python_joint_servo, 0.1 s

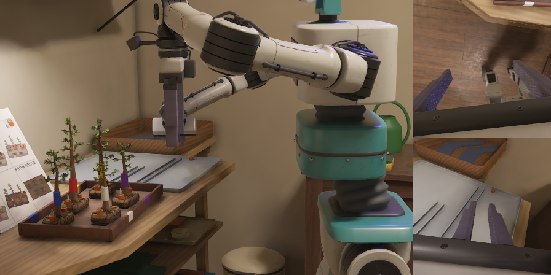R joints 67 54 -89 92 28 -110 125, 477 -536 106, 5 -86 -50, -100 -6 0, 25. L joints 106 42 -86 109 -74 99 -111, 408 165 271, 0 0 -100, 0 -100 0, 128. Torso joints 403. Base. Camera 260 1597 559, 6 -98 -20, -100 -5 -2
right.servo_j([1.166, 0.943, -1.552, 1.602, 0.480, -1.921, 2.181])
right.gripper.move(0.025)
left.servo_j([1.850, 0.734, -1.507, 1.907, -1.290, 1.734, -1.937])
left.gripper.move(0.128)
torso.move(0.403)
base.move(0.000, 0.000, 0.000)

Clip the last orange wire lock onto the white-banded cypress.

right.servo_j([1.157, 0.967, -1.508, 1.452, 0.503, -1.879, 2.150])
